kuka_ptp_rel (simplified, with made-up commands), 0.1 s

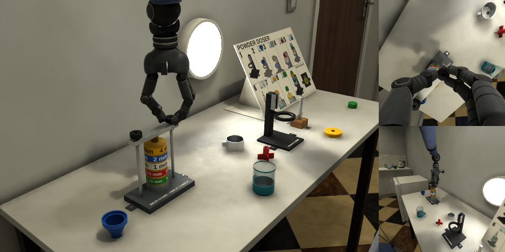R joints 122 18 -120 101 -66 26 -53, 761 -29 204, 0 0 -100, -72 -69 0, 15, tips 0 -19 176, 15 20 177, -15 17 178. Torso joints 620. Base. Camera -2 564 604, 69 -60 -41, -66 -75 -2

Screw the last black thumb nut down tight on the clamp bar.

PTP_REL {A1 -0.12, A2 0.13, A3 0.20, A4 -0.07, A5 -0.14, A6 -0.03, A7 9.40}
GRIP(0.8)
